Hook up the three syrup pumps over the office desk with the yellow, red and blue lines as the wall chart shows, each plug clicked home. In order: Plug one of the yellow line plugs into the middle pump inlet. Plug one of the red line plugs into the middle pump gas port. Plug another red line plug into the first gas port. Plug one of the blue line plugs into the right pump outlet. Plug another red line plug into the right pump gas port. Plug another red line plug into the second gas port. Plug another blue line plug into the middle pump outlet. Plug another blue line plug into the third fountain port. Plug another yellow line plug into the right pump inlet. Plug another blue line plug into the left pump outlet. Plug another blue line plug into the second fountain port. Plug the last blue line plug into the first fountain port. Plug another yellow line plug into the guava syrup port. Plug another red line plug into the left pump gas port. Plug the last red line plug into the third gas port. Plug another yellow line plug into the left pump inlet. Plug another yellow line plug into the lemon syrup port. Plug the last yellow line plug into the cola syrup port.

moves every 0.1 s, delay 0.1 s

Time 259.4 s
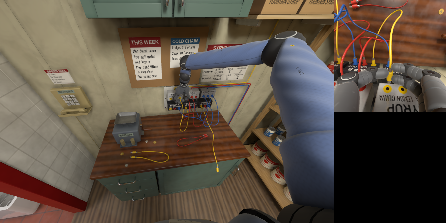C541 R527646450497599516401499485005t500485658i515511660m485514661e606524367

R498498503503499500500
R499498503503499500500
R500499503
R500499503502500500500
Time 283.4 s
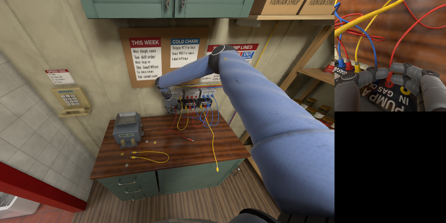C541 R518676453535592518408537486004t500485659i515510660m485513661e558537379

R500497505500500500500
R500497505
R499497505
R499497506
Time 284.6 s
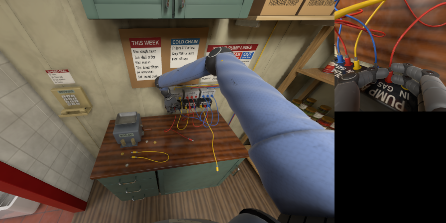C541 R517676457535592518408537485004t500485659i515510660m485513661e556538380

R499498500500500500500
hold
hold
R499498498
hold
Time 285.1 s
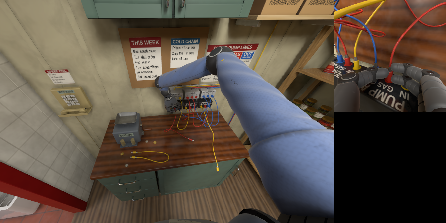C541 R517676456535592518408537485004t500485659i515510660m485513661e556538379

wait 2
Rt500518488i500486492
Rt500510493i500494496m500491494
Rt500499497i500505499m500502497
Rt500493500i500510501m500508499
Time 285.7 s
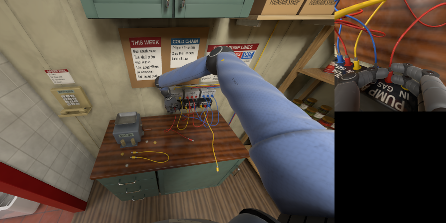C541 R517676456535592518408537485005t500484659i515511659m485513661e557538379

Rt500492500i500511501m500509499
Rt500493501
Rt500498500i500503500m500503500
hold
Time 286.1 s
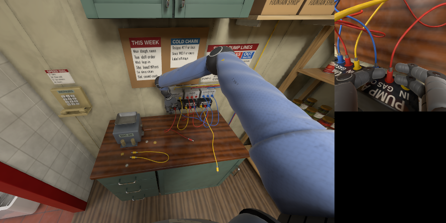C541 R517675456535592518408537485022t500477658i515521660m485522660e557538379

R498495497m500499500
R496485491
R495478483501499500500
R498478475500497500500
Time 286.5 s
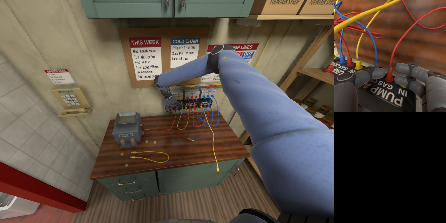C541 R516672454535592518408537485021t500477658i515521660m485521660e557536378

R501481471499491500500
R505483472499481502500e533476493
R508483473499472503500e546472489
R512480471498465503500e556470484
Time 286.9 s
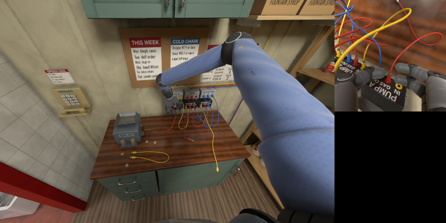C541 R518664443529593525413536466021t500478658i515521660m485521660e569526376

R513477470497462503500
R513475471497461503500
R514476472496462503500e563481474
R514476472495461503500e559483472
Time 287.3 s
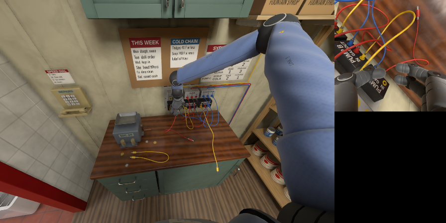C541 R523654429506595532449530419021t500478658i515521660m485521660e599510365

R513476473495461502500e555485471
R512476474495461501500e548488472
R513477473495461501500e547497473
R514479472495461500500e553519476
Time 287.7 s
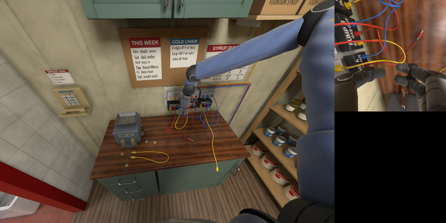C541 R527646419490596525495524403021t500478658i515521660m485521660e615504356

R515483471495461499500e553536480
R517492470494461498500e540533485
R516501472495461498500e525527491
R512515476495462497500
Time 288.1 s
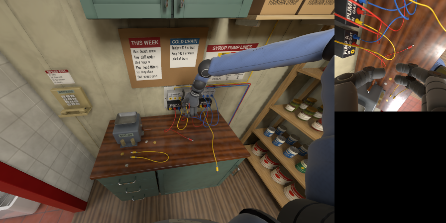C541 R534640407481598509550518415021t500478658i515521660m485521660e635513347

R508526482496462496500
R505532489496461496500
R503534494497461496500e480518520
R502536497498462495500e481531522
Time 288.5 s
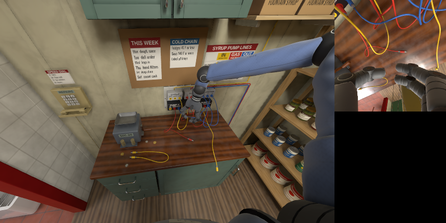C541 R538652400486599493589510456021t500478658i515521660m485521660e634519350

R502536498499462495500e476530523
R501536498500462495500e473522522
R500535498501462495500e474524520
R499535497501462495500e472520519
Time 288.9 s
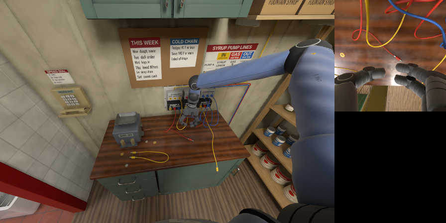C541 R539671399500599487598503519021t500478658i515521660m485521660e621532361

R499536497501461495500e470514518
R499534498503462495500e471511516
R500534497503464496500e475510513
R501530498503467497500
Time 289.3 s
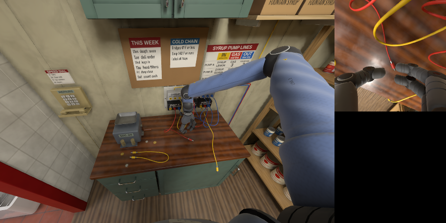C541 R540687398512599492572497569021t500478658i515521660m485521660e609536368

R501527498503472498500e491521506
R500523497503481498500e503527502
R501520497502490499500
R501520498
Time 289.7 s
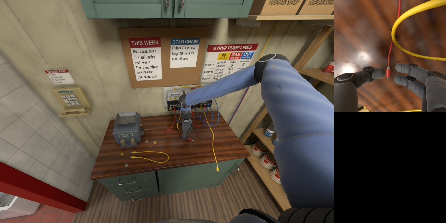C541 R541697398516599499548493587021t500478658i515521660m485521660e607543369

R499517499
R499508499
hold
hold
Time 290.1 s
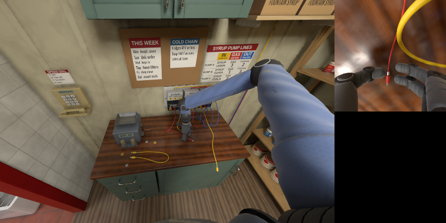C541 R541703398516599500547493588021t500478658i515521660m485521660e606548370

R500499498
R500501498
R501503497500499501500
R501503497
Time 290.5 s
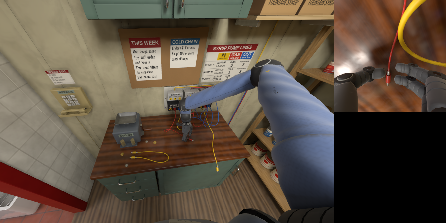C541 R542704398515599500547493588021t500478658i515521660m485521660e607549370

R502503496
R502503496
R502502497
R503502498
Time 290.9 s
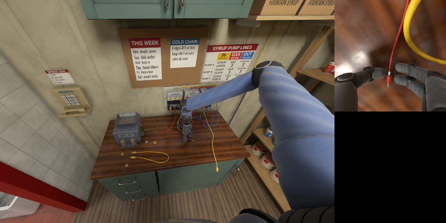C541 R543706397515599500546493588021t500478658i515521660m485521660e608550369

R503502498
R502502498
R501502498
R500502498
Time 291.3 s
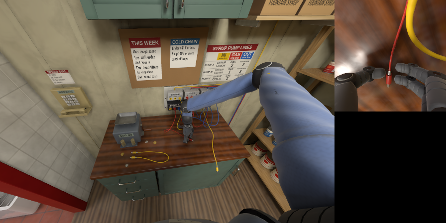C541 R544707396515599500546493588021t500478658i515521660m485521660e609551369

R499502499
R499502499
R499498499
hold
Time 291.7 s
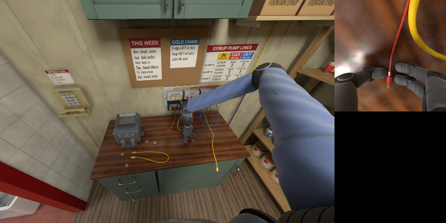C541 R544708396515599500546493588020t500478658i515521660m485521660e609551369

Rt500500501
hold
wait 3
R499497499
R500496499
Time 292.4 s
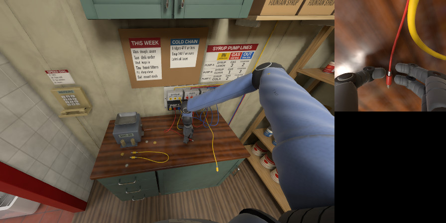C541 R544708396515599500546493588020t500478659i515521660m485521660e609551369

R501497498
R503498497
R504499496500501499500
R503499496
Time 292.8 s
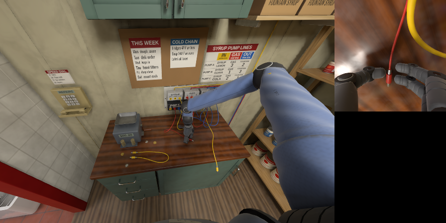C541 R545707396515599500546493588021t500478659i515521660m485521660e610551369

R501500497
R500501499
R499501499
R499498499
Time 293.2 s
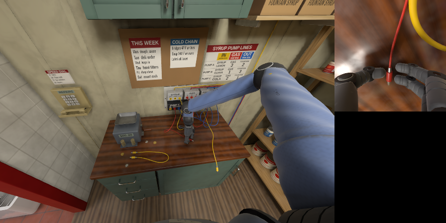C541 R546708395516599500547493588020t500478659i515521660m485521660e610551369

hold
hold
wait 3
Rt500502499i500499500m500499500
Rt500505499i500495500m500495500
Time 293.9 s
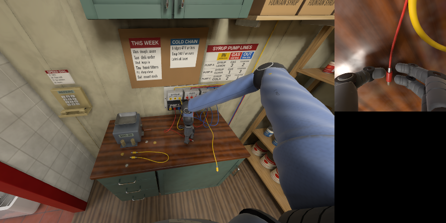C541 R546708395516599500547493588020t500478659i515521660m485521660e610551368

R499499499t500505500
Ri500495500m500495500
Rt500503500i500495500m500495500
Rt500503500i500495500m500495500
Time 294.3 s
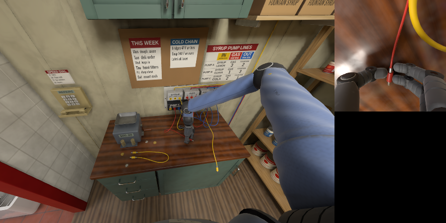C541 R546708395516599500547493588010t500483659i515516660m485516660e610551368

Rt500498500i500495500m500501500
Rt500500499i500499500m500499500
Rt500508496i500494497m500493497
Rt500516491i500489493m500487493
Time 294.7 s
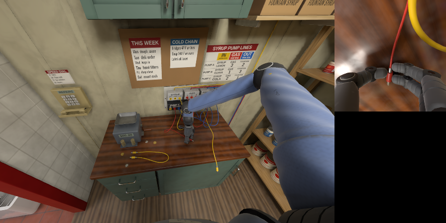C541 R546708395516599500547493588008t500482658i515513660m485514660e610551369

Rt500518489i500486492m500485492
R499490499m500485492
R499478498t500518489m500484492
R499472498500504500500i500486492
